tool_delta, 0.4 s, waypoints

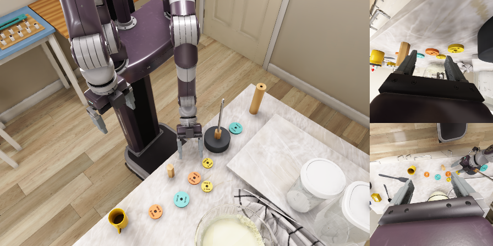R -199 578 425, 0 100 0, 63 0 78, 94. L 5 927 485, 5 71 -71, 100 0 8, 70. Base. Camera 981, -2 82 57, 100 2 0

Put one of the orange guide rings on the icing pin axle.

R499500500500500500500 L463509565499500499500 B500500500
